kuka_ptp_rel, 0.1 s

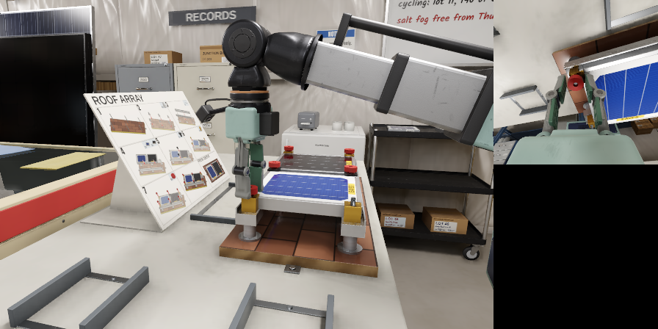R joints -97 106 89 89 0 -106 -168, -27 609 992, 0 0 -100, 100 -9 0, 34. Torso joints 557. Base. Camera -542 378 1157, 89 41 -22, 42 -91 0

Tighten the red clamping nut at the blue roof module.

GRIP(20.6)
